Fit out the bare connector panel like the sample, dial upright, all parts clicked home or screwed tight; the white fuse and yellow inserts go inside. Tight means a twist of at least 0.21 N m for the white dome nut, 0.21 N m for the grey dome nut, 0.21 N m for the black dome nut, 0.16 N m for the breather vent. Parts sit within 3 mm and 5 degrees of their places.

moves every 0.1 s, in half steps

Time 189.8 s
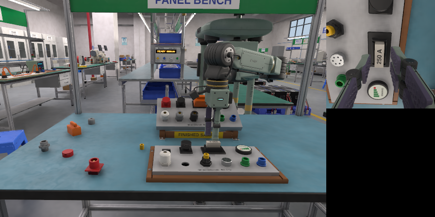C515 R541561407500600500496500600035e612514461

R484420556500470500500
R478424576500466500500
R475436587500466500500
R470448594500466500500e508454512
R470454600503466500500e507444516
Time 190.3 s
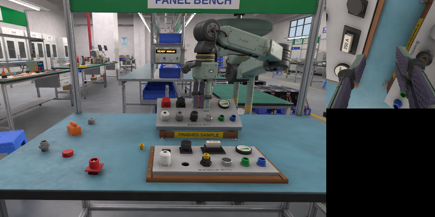C515 R534543429500600499465501594046e615504464

R471460601503466500500
R470466600503466500500
R467472605503466500500
R467476608503466500500e484480507
R467482608501466499500e477484505
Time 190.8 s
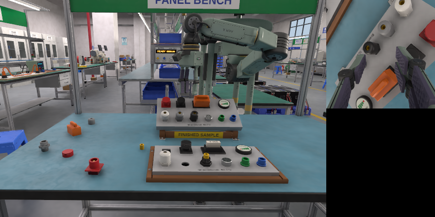C515 R525535457500600499438500578046e614494467

R467486608501466499500
R467492605501468501500
R468498609501466501500
R468506607503466500500e460488507
R468516604503466500500e449514498
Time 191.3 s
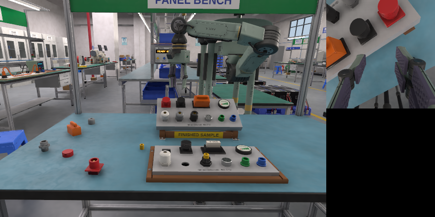C515 R516534486500600500416500555046e606487470

R467526605503466500500e444524495
R470534600500468500500e443514501
R472546592500468500500e441528498
R473562585501466501500e442532500
R478578573503466500500e450526503
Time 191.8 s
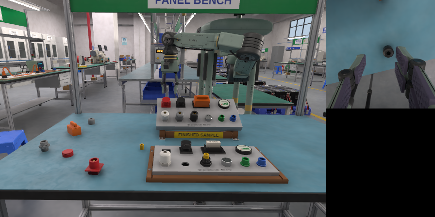C515 R508547511500600499403500526046e589494469

R483586557501466501500
R489590541501468501500
R494588522501472501500
R497566508501482501500
R500540503501492501500
